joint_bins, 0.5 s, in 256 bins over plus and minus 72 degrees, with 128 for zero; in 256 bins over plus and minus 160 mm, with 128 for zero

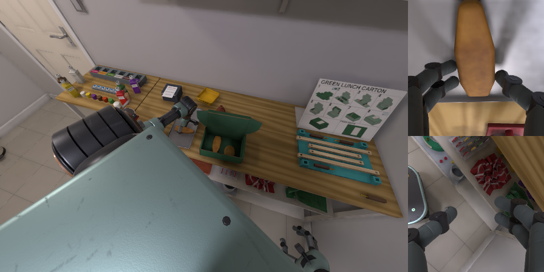R joints -40 22 133 35 -59 16, 317 -191 110, 45 40 -80, 89 -20 40, 47, tips 0 -33 145, 12 31 147, -12 32 146. L joints 0 37 82 22 -89 22, 380 534 25, -12 25 -96, -90 -43 0, 46, tips 0 33 146, 12 -32 147, -12 -30 147. Torso joints 818. Base. Head 46 57. Camera 101 51 766, 38 39 -84, 71 -70 0

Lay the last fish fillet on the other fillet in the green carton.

128 128 128 128 128 128 96 128 128 128 128 128 128 128 128 128 128 128 127 128 128 128 58 128 121 127 128 134 127 128 129 127 128 128 128 128 128 128
